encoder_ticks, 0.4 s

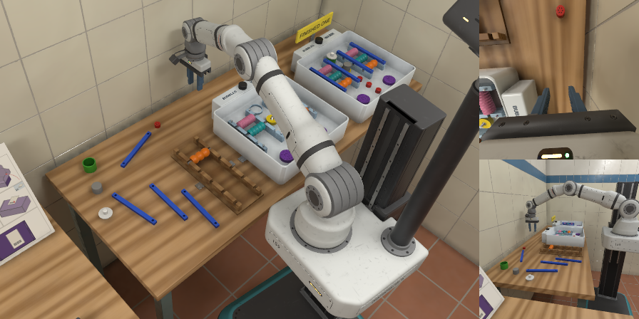R joints 96 67 48 0 65 74, -15 -729 116, 0 0 -100, 17 -99 0, 37. Torso joints 553. Base. Camera 720 414 1255, -43 -50 -75, -80 59 7
3139,2811,2597,2049,2786,2895,37,553,0,0,2048

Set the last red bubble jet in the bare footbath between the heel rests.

3139,2809,2602,2049,2783,2896,37,553,71,2,2105
